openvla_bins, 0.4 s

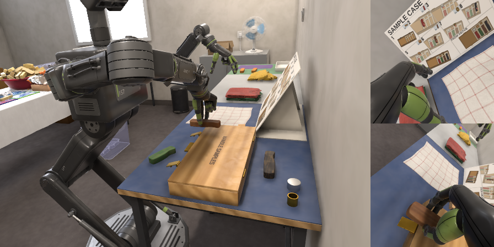R 64 -13 954, 8 92 37, 35 -38 86, 27, tips 15 26 124, 24 69 125, 6 69 125, -10 43 55, -22 42 51. L 188 -259 1260, 8 92 37, -93 -6 35, 96, tips 15 12 123, 23 -106 124, 6 -106 125, -10 -40 67, -21 -39 60. Base. Camera 446, -9 -92 -37

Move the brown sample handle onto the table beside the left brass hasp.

69 136 153 122 63 101 32 128 128 128 128 128 128 128 128 128 128 128 128 128 128 128 128 128 128 128 128 128 255 128 128 128 128 128 128 128 128 128 128 128 128 128 128 128 128 128 128
